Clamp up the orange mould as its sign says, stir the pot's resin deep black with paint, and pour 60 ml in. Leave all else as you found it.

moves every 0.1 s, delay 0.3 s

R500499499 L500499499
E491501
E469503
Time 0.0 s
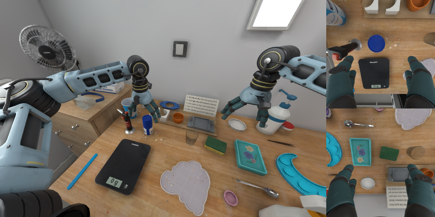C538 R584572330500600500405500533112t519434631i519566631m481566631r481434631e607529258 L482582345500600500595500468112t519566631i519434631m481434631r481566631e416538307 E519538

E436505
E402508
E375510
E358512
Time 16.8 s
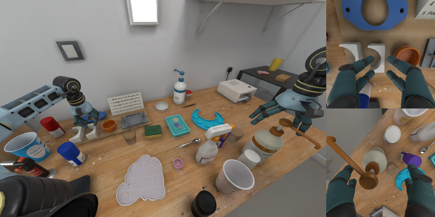C539 R607571318500600500408500539112t518434631i519566631m481566631r481434631e616530243 L407603349500600500593500538027t519522631i519478631m481478631r481521631e387555275 E523539

L501504499
L502510499
L503518498
L503523498
L502524498
L501522499
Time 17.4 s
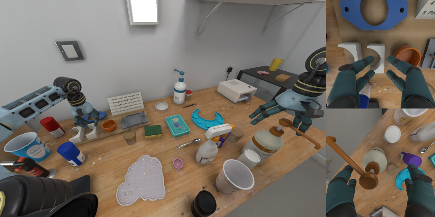C539 R607571318500600500408500539112t518434631i519566631m481566631r481434631e616530243 L408605349500600500593500538027t519522631i519479631m481479631r481521631e387555275 E523539

L500516499
L500511499
hold
L501502499
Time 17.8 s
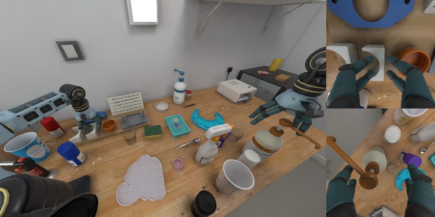C539 R607571318500600500408500539112t518434631i519566631m481566631r481434631e616530243 L408613349500600500593500538027t519522631i519479631m481479631r481521631e387555275 E523539

hold
hold
hold
Lt500495500i500505500m500505500r500496500
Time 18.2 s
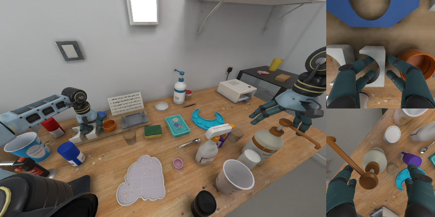C539 R607571318500600500408500539112t518434631i519566631m481566631r481434631e616530243 L408616349500600500593500538027t519522631i519478631m481478631r481521631e387555275 E523539

hold
Lt500495500i500505500m500505500r500496500
Lt500495500i500505500m500505500r500496500
Lt500495500i500505500m500505500r500496500
Lt500495500i500505500m500505500r500496500
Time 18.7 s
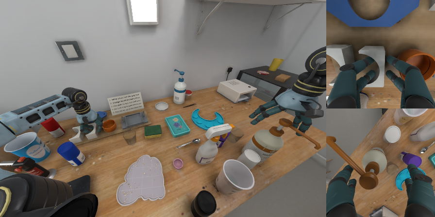C539 R607571318500600500408500539112t518434631i519566631m481566631r481434631e616530243 L409616349500600500593500538021t519518631i519481631m481481631r481519631e387555275 E523539

Lt500500499i500501500m500505500r500496500
L500499499t500495498i500507498m500506498r500495498
Lt500487495i500519492m500517492r500483493
Lt500480490i500529484m500527484r500473485
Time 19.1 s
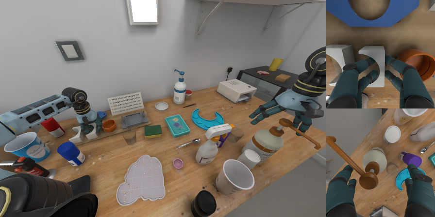C539 R607571318500600500408500539112t518434631i519566631m481566631r481434631e616530243 L409616349500600500593500538013t519514632i519485632m481486631r481516631e387555275 E523539

L500498499t500479489i500531481m500530482r500470483
L501491499
L501482499500499500500r500472484
L505467501500494500500i500530482
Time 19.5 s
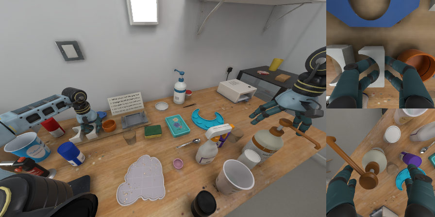C539 R607571318500600500408500539112t518434631i519566631m481566631r481434631e616530243 L408616349500600500593500538009t519512630i519487631m481488631r481513630e387555275 E523539

L509456503500486500500
L517456507500471500500
L522465509499458500500
L524479510499449500500
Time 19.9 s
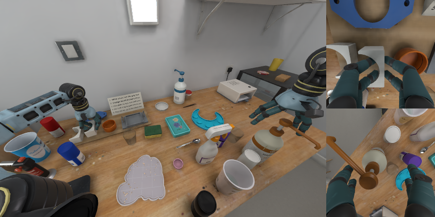C539 R607571318500600500408500539112t518434631i519566631m481566631r481434631e616530243 L409609349500600500591500541009t519512630i519487631m481488631r481513630e387555275 E523539

L523489510500446500500
L521495509500445500500
L521497508500444500500
L521498508500444500500
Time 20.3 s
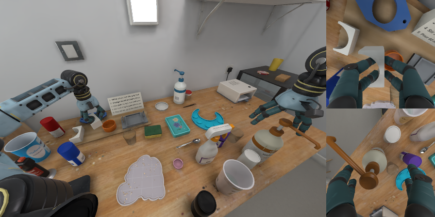C539 R607571318500600500408500539112t518434631i519566631m481566631r481434631e616530243 L416598353500600500561500579009t519512630i519487631m481488631r481513630e389553281 E523539

L522498509501444500500e508494515
L522498509501445500500e509493515
Re499498501 L522498509501445500500e510492516
L522499509500445499500
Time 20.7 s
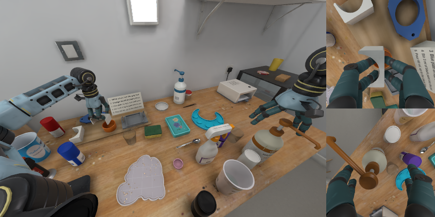C539 R607571317500600500408500539112t518434631i519566631m481566631r481434631e616530243 L423598356500600499499501600009t519512630i519487631m481488631r481513630e392552286 E523539

L523498510500444499500
L524499510500444500500
L525500510500444500500
L525500511501444500500
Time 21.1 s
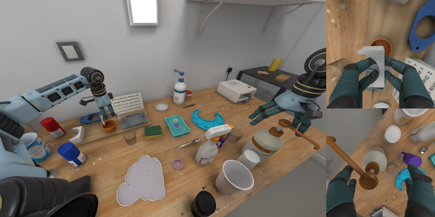C539 R607571317500600500408500539112t518434631i519566631m481566631r481434631e616530243 L431598360500600500438500578009t519512630i519487631m481488631r481513630e395550291 E523539

L525500511501445500500
L526501511501447500500t500481491e517493518
L526504511500452499500e518493518
L523512509500463499500
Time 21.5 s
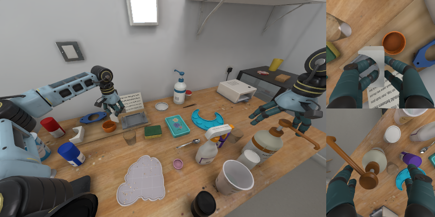C539 R607571317500600500408500539112t518434631i519566631m481566631r481434631e616530243 L439598364500600500403500522009t519512630i519487631m481488631r481513630e399549297 E523539

L518521507500474499500
L511527504
L505527501501494500500
L501520499
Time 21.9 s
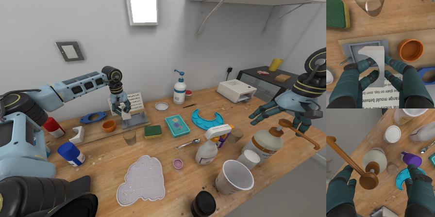C539 R607571317500600500408500539112t518434631i519566631m481566631r481434631e616530242 L448601368500600500405500470009t519512630i519487631m481488631r481513630e405547303 E523539

L500513498
L500506499
hold
hold
